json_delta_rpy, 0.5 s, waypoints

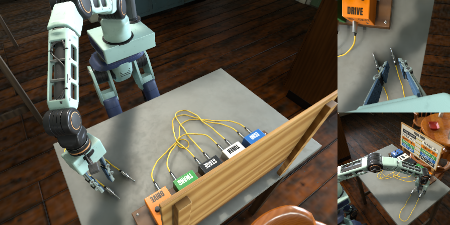R 607 -349 68, 16 7 -99, 35 -94 -1, 34. Base. Camera 1004 -338 769, -56 35 -75, 55 83 -2

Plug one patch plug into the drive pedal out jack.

{"arm": {"position": {"x": 2.1, "y": -0.8, "z": -45.4}}}
